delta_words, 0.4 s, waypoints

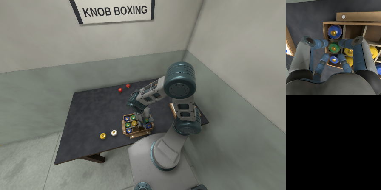R 28 684 325, 30 95 7, -83 22 52, 46, tips 0 -33 157, 33 0 157, 0 33 158, -33 0 157. Base. Camera 741, 0 77 64, 100 0 0

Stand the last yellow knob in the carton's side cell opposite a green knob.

R right 1 up 6 open 6t500496500i504500500m500504500r496500500 B500500500
